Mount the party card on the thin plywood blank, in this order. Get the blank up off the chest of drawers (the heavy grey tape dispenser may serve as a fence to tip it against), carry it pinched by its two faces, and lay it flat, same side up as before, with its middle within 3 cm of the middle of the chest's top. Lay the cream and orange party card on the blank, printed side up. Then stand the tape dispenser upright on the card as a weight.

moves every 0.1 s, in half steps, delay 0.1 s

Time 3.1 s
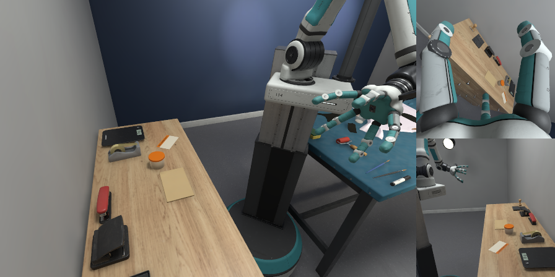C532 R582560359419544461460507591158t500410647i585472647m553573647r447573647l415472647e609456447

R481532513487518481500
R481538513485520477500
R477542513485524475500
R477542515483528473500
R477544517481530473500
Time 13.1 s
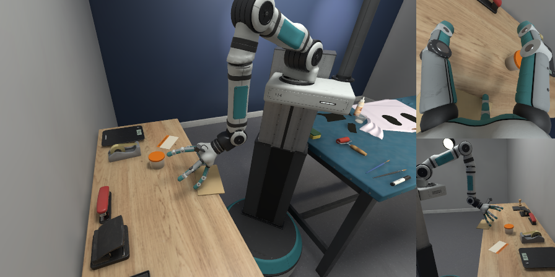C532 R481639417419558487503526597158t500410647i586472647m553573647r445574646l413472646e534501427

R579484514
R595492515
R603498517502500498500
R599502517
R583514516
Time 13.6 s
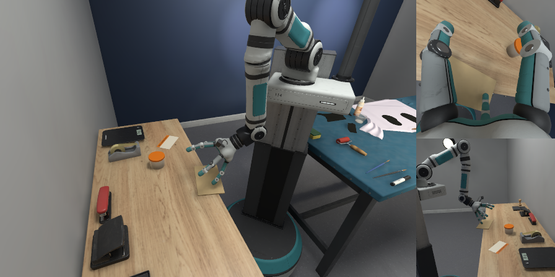C532 R504637421420559488503525597158t500410647i586472647m553573647r447573647l414472647e546500416

R561532513
R530558506
R506576504
R496578502
R494568502
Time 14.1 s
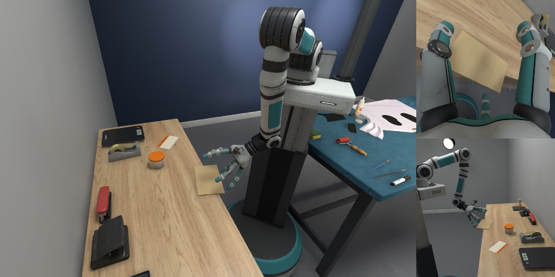C532 R515650422420558488504525597158t500410647i586472647m553573647r447573647l414472647e548519406

R494544502
R492522500
R494508500
hold
hold
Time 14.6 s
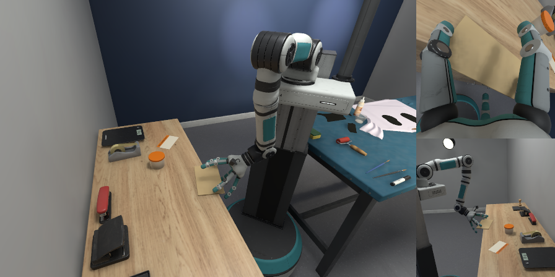C532 R513659422420558488503525597158t500410647i586472647m553573647r447573647l414472647e545525405

hold
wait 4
Ri495502501r503496501l504502500
Ri480506506r512483506l520507506
Ri480506505r512483505l520507505
Ri480506504r513483504l519506504
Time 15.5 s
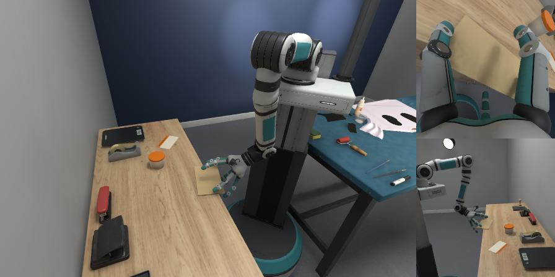C532 R513659422420559488503525597154t500410647i572477651m553573647r455561651l428477651e545525406

Ri480507502r512484503l518506503
Ri480507501r510486502l516505502
Ri480507500r509488502l514504502
Ri480506498r509487501l514504501
Ri481506497r509487500l514505500
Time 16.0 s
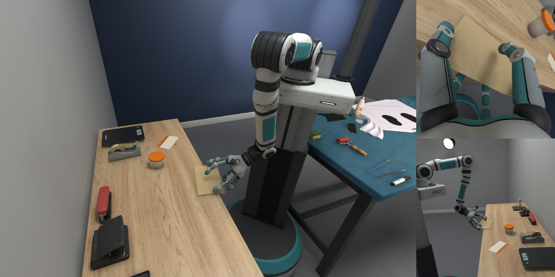C532 R513659422420559488503525597138t500410647i543486652m553573647r470541654l450484654e545525406

Ri483506497r510487499l514505500
Ri485505497r510487498l514505499
Ri486505497r509488498l514504499
Ri486504496r509488498l514504498
Ri486504496r508489497l514504497
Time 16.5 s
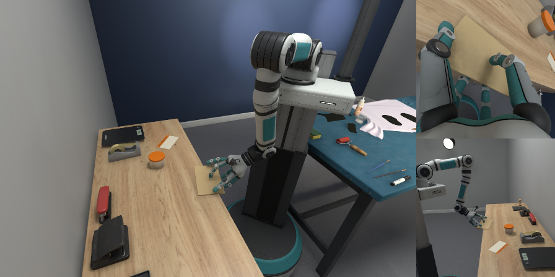C532 R513659422420559488503525597123t500410647i520494648m553573647r484523652l471490653e545525406

Ri487504495r509488496l514505496
Ri487504495r509488495l514505496
Ri487504494r507490496l513504496
Ri487505493r506492496l510503497
Ri487505492r509489494l510503496
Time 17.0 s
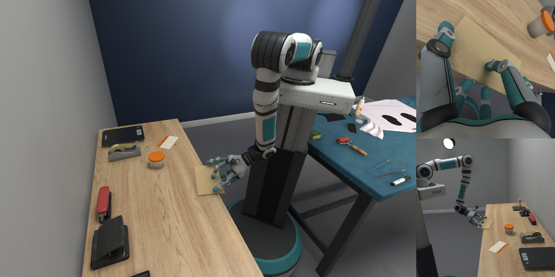C532 R513659422420558488503525597113t500410647i510496645m553573647r491511649l486496649e546525405

Rl513504494
Ri486505491r508491495
R498502502r507492495l511503495
Rl510502496
Ri485505491
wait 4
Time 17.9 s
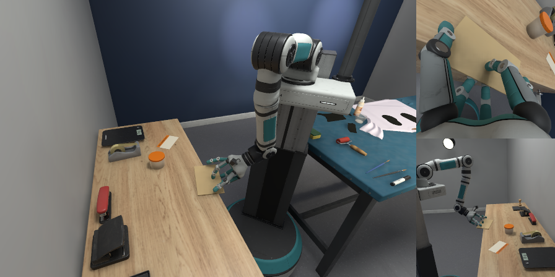C532 R513659422419557488503525597112t500410647i511496646m553573647r493510649l489496649e546526405

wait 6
R498496502
R496486502
R490470501
R482456499
R465444490i487504492
R449440483500498498500i488504493
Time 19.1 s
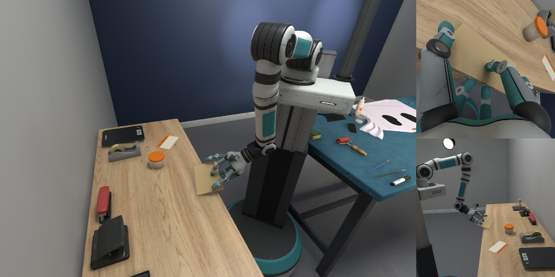C532 R510652421420558488503525597111t500410647i509497645m553573647r494509648l490496649e544515410

R433440479500496498500
R421444476500492500500
R412456472498490500500
R408472471500486498500
R404486469500484498500
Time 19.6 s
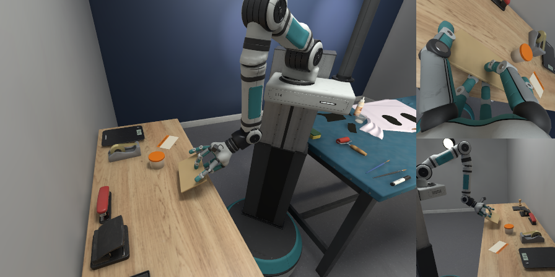C532 R490638414421559483497525597111t500410647i509497646m553573647r494509648l491496649e537499425

R402494469500484498500
R406500471500486498500
R412500472500488498500
R421498474500492498500
R431496478500494498500
